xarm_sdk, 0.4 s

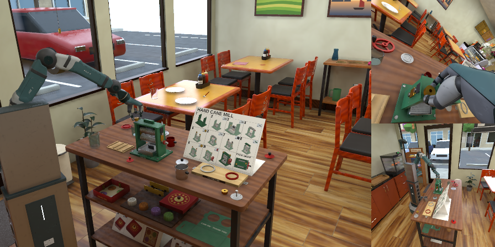R -26 -611 218, 1 -1 -100, -18 -98 1, 12, tips 16 29 124, 15 67 125, 6 45 63. Base. Camera -1636 272 878, 74 -57 -36, -62 -79 -2
arm.set_servo_cartesian([-26.5, -610.6, 218.0, 179.5, -0.6, -10.3])
arm.set_gripper_position(103)
arm.move_thumb(15.8, 29.0, 124.0)
arm.move_index(15.3, 66.6, 124.9)
arm.move_middle(6.3, 44.7, 62.6)
base.move(0.0, 0.0, 0.0)

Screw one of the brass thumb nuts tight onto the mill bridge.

arm.set_servo_cartesian([-27.0, -610.7, 215.6, 179.5, -0.5, -10.3])
arm.set_gripper_position(0)
arm.move_thumb(15.7, 28.4, 124.0)
arm.move_index(15.1, 68.0, 125.0)
arm.move_middle(6.3, 44.8, 62.6)
